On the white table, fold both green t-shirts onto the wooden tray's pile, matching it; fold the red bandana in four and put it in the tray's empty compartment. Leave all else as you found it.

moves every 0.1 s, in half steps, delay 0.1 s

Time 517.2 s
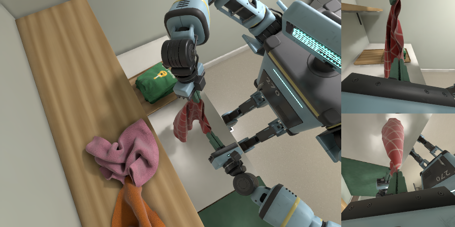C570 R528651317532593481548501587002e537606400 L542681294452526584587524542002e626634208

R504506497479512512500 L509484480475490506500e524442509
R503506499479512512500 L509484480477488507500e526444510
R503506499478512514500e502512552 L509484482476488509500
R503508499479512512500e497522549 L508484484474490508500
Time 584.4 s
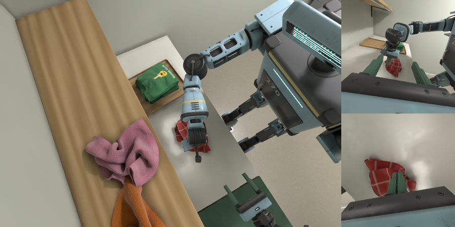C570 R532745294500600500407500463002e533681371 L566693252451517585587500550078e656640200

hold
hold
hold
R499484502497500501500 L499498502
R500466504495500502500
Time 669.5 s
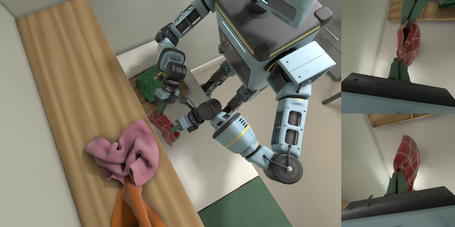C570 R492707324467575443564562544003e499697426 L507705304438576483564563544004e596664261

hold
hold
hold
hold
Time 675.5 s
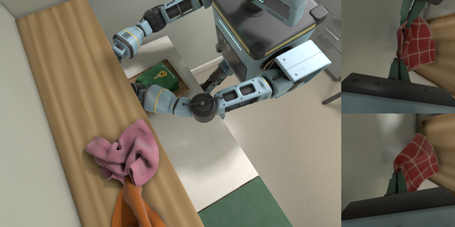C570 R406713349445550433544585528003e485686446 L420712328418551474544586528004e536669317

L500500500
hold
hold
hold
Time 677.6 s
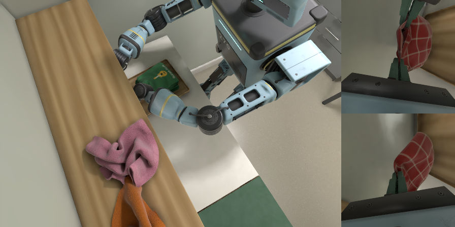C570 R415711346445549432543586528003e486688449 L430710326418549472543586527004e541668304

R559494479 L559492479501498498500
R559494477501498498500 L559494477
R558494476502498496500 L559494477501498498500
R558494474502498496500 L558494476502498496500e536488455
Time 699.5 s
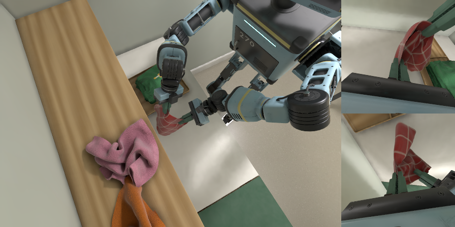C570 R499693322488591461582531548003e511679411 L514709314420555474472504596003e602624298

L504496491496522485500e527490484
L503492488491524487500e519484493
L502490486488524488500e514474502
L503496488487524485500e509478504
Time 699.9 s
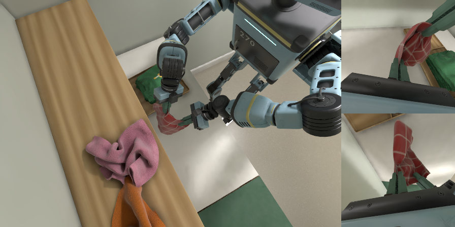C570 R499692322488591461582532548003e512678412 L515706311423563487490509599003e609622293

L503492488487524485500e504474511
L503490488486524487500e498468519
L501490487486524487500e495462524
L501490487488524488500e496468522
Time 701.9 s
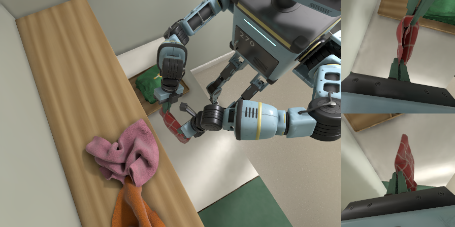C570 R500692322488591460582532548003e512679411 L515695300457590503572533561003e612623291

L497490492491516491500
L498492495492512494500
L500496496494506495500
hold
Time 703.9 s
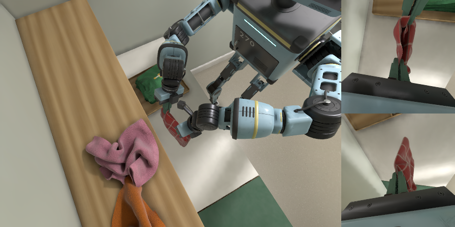C570 R500692321487590459581534549003e512679411 L514693299461592501580533551003e609624292

R505514494491494515500 L511514494490492513500
R506516492490492517500 L514516493488490516500e520484494
R506518492488490516500 L516518494487490518500e523494489
R507516490487490518500 L517516492487490518500e522502486
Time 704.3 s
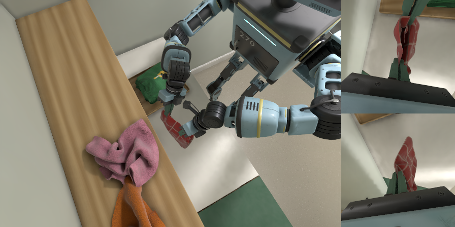C570 R501695319479585452574546550003e512683414 L516696298452587491572545552003e613621291

R507520490487492518500 L517518492488490516500e522514482
R507514490487492518500 L514514493486492516500e521520479
R507516490487490518500e499514513 L515516492485490517500e519530478
R505516489485490517500e503524521 L515514492485490517500e517530482
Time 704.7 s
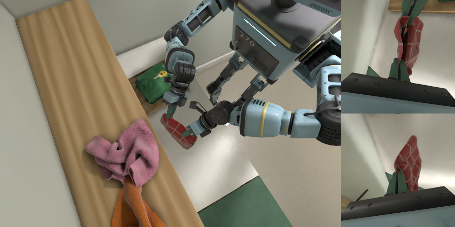C570 R503699317473577443563559549003e512688418 L520700296442579480562559551003e617623288

R505514489485492517500 L515514492485490517500
R507516490485492517500 L515516492483490517500
R507512490485492517500 L515512492483490517500
R504512491486492516500 L514510493487492514500
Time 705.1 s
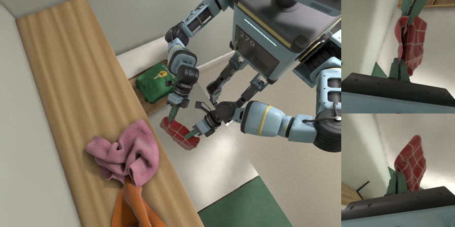C570 R505702314468567433552572547003e513693422 L523703295434568467550572548003e620630284

R503510493487494514500 L511508494488492512500
R503508495490496511500 L509508495489494508500
R502504496494498508500 L507506494492496507500
hold
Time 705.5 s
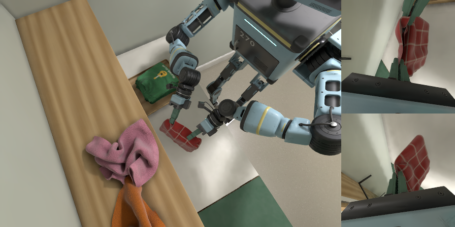C570 R506704313466558426543580542003e514697426 L525705294431559459542579544003e621635282

R497502501
hold
hold
hold
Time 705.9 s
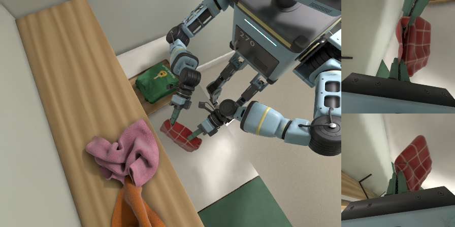C570 R507704313466557425542580542003e514698426 L525705294430558459540580544003e621636282

hold
Le504506497
Le511532490
Le518550486
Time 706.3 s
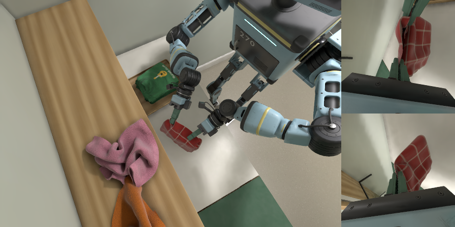C570 R507704313466557425542580542003e514698426 L525705294430558459540580544003e622637282

Le519556487
Le518556491
L501500498e517558492
Le516558494
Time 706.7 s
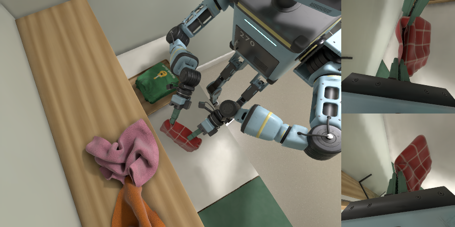C570 R507704313466557425542580542003e514698426 L525705294430558459541580544003e625648279

Le514558498
Le515558501
L502500496e514554504
Le507538503
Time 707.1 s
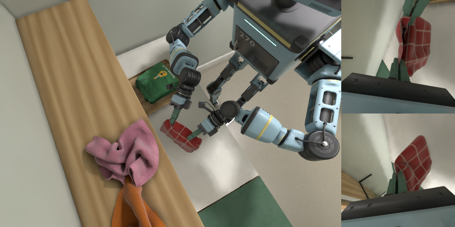C570 R507704313466557425542580542003e514698426 L525705294430558459541580544003e629660278

hold
hold
hold
hold
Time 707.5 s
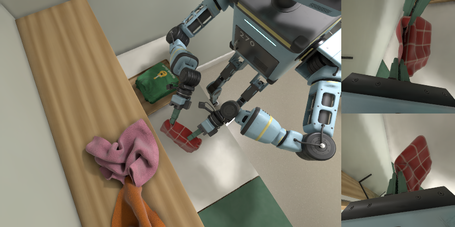C570 R507704313466557425542580542003e514698426 L525705294430558458541580544003e630665279

hold
hold
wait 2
B507499492
B520496476
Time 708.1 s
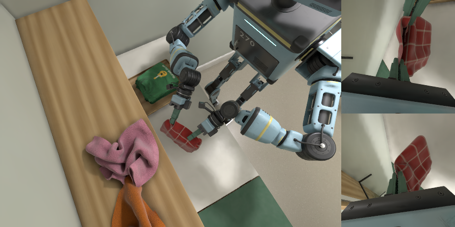C570 R507704313466557425542580542003e514698426 L525705294430558459541580544003e630665279

B536492458
B546489446
B550489441
B545490446
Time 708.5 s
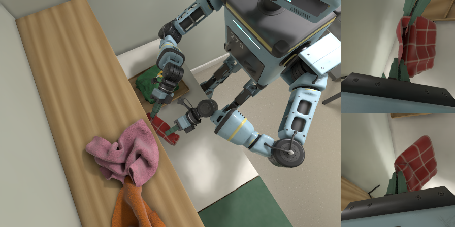C570 R479705322457557430548580536003e504698432 L495705301425558468546580538003e603665273

B534493459
B518496478
L509496500
hold
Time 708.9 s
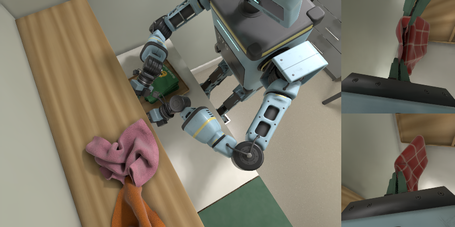C570 R458705332450557435551580531003e493698441 L471705310423559476550580533003e571665271

hold
hold
hold
hold
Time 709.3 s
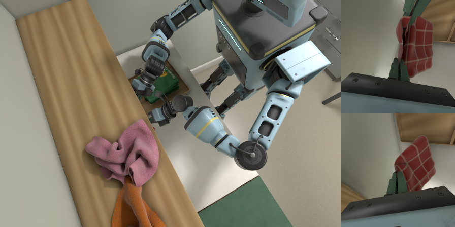C570 R460704332450557435551580531003e493698441 L473705310422558476550580533003e572665271

hold
hold
hold
R500500500500500500500 L500500500500500500500
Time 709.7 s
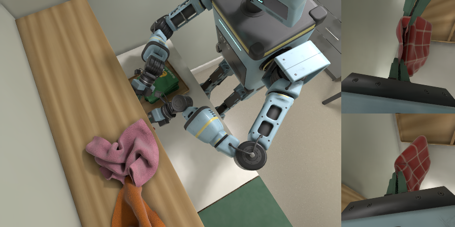C570 R460704332450557435551580531003e493698441 L473705310422558476549580533003e572665271

R500500500 L500500500
hold
hold
hold
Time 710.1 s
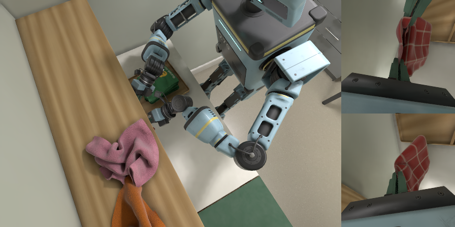C570 R460704332450557435551580531003e493698441 L473705310422558476549580534003e572665271

hold
hold
hold
hold
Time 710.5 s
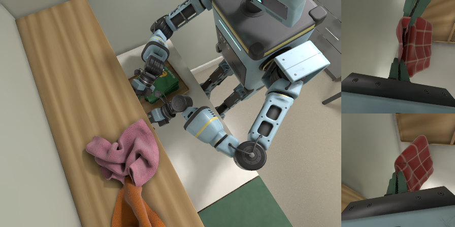C570 R460704332450557435551580531003e493698441 L473705310422558476549580534003e572665271

hold
hold
hold
hold
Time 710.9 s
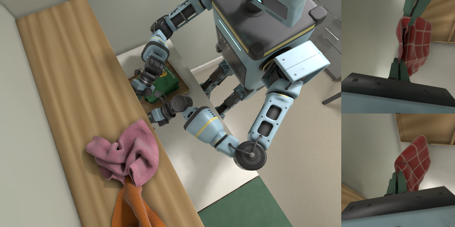C570 R460704332450557435551580531003e493698441 L473705310422558476549580534003e572665271

hold
hold
hold
hold
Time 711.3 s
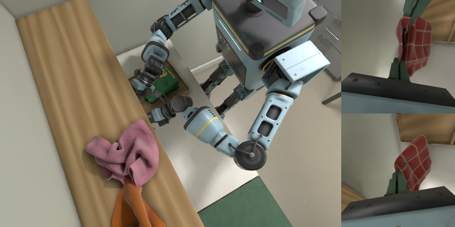C570 R460704332450557435551580531003e493698441 L473705310422558476549580534003e572665271

hold
hold
hold
hold
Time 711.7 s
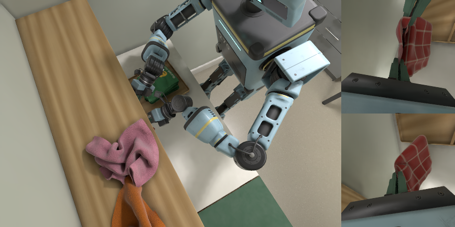C570 R460704332450557435551580531003e493698441 L473705310422558476549580534003e572665271

hold
hold
hold
hold
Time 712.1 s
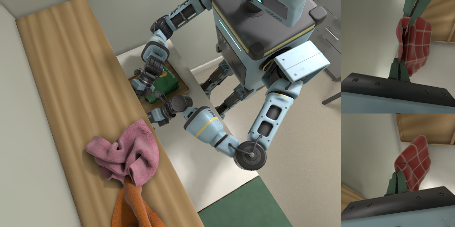C570 R460704332450557435551580531003e493698441 L473705310422558476549580534003e572665271

hold
hold
hold
hold
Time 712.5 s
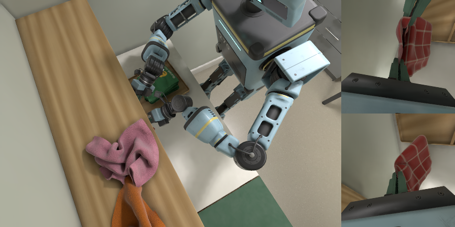C570 R460704332450557435551580531003e493698441 L473705310422558476549580534003e572665271

R489502504499500502500 L490500506497500501500
R481502507496500503500 L476502513
R469504514496502503500 L465504519496500503500
R458504518494502504500 L458502520494500504500
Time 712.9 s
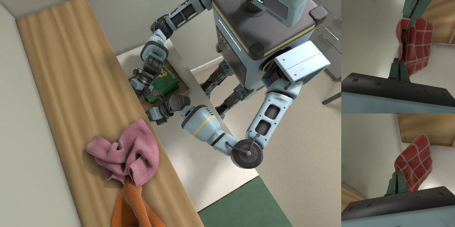C570 R457705333449556434550581530003e493698442 L470705311422557475549581533003e569665272

R453506520494502504500 L452502522494502504500
R450508523494500504500 L450502523494502504500
R446506521494500504500 L446504521493502506500
R443506522493502506500e493494523 L444504520493502506500
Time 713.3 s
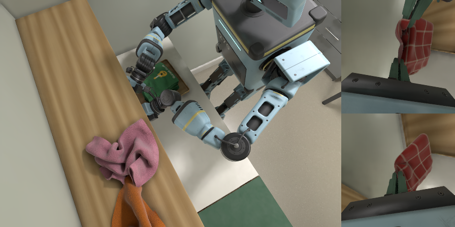C570 R447706337447551432548584526003e492698446 L459706316420554473547584528003e561667278

R446506521493502506500e492492521 L445504518494500504500
R446506521494502504500 L445502518494500504500
R445506518494502504500 L445502518494502504500
R443504517494502504500 L445502518494502504500
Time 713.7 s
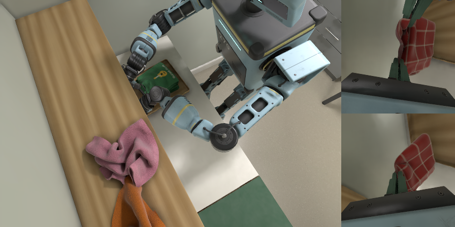C570 R435707342445547431546586522003e491697451 L447706320419550471545586524003e552668287

R443504517494502504500 L445502518496502505500
R443502517494502504500 L443502517496502505500
R444504516496502505500 L442500515494502504500
R442504515496502505500e488482501 L443502513494502504500e466494553
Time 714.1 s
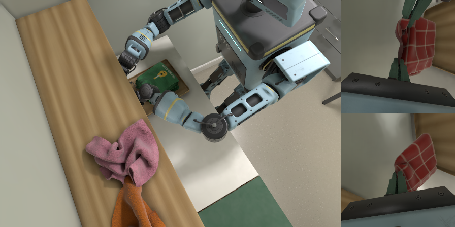C570 R423708345443542429544588517003e490695452 L435707324417547471543588520003e545669297

R443504513494502504500 L443502513496502505500e463482555
R443504513 L443502513496502503500e465480561
R445506509496502500500 L443502509496502500500e466480568
R446506508 L444506507e469490576
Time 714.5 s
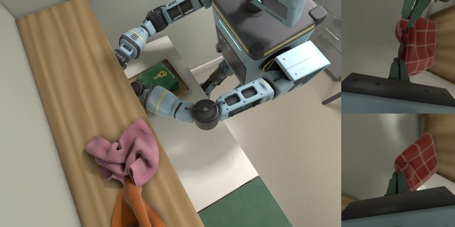C570 R410709348442539429542590514003e487691451 L422707327415544470541590516003e538666309

R452510504498502499500 L450508503498502499500
R459510503499502497500 L457508502499502497500
R469508501499502497500 L467506500499502497500
R478504501 L478506501
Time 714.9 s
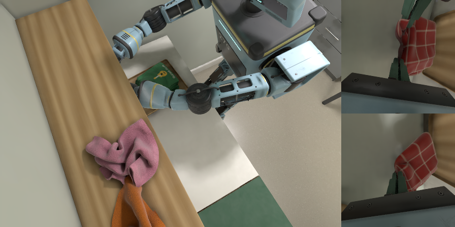C570 R401711349441538429544589512003e485685446 L412709327416545471543589515003e532666326

R488504501501502498500 L489504499
hold
hold
hold
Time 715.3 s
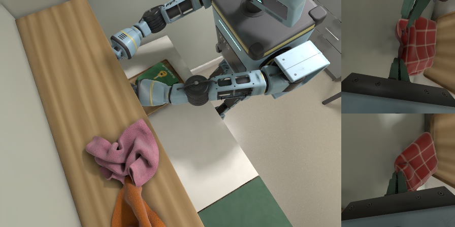C570 R398712349441539429545589512003e485683443 L410709327416545471543589514003e531668335

hold
hold
hold
hold
